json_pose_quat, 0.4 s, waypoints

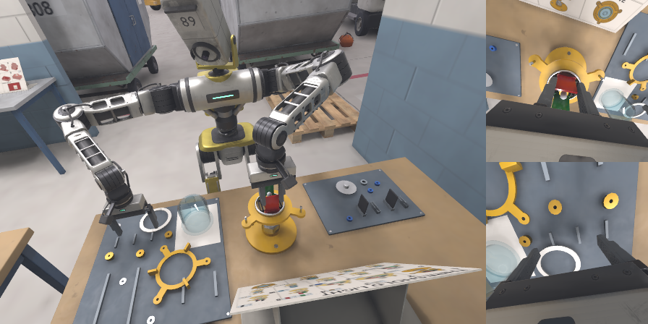R 395 -358 51, 9 1 -100, 1 -100 -1, 110. L 500 76 188, 0 0 -100, 0 -100 0, 39. Base. Camera 928 -25 676, -78 6 -63, 16 98 -10
{"right": {"position": [0.395, -0.358, 0.051], "rotation": [0.006, -0.999, -0.002, -0.044], "gripper": 0.110}, "left": {"position": [0.500, 0.076, 0.188], "rotation": [0.000, 1.000, 0.000, 0.002], "gripper": 0.039}, "base": [0.000, 0.000, 0.000]}

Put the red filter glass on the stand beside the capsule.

{"left": {"position": [0.500, 0.076, 0.183], "gripper": 0.054}}
